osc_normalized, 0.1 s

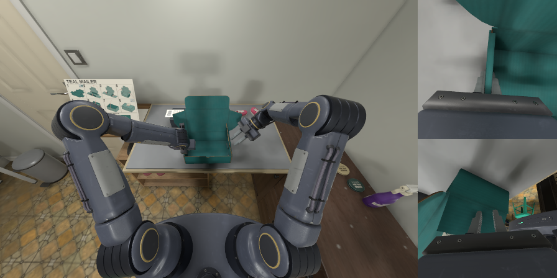R 504 -133 1023, -17 65 -74, -84 -48 -23, 25. L 521 126 933, 42 1 -91, 1 -100 -1, 9. Base. Head 0 50. Camera 51 0 1587, 64 0 -77, 0 -100 0

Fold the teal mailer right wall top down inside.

[-0.007, 0.023, 0.014, -0.035, -0.234, 0.123, 0.25, 0.000, 0.000, 0.000, 0.000, 0.000, 0.000, 1.00, 0.000, 0.000, 0.000, 0.000, 0.000]
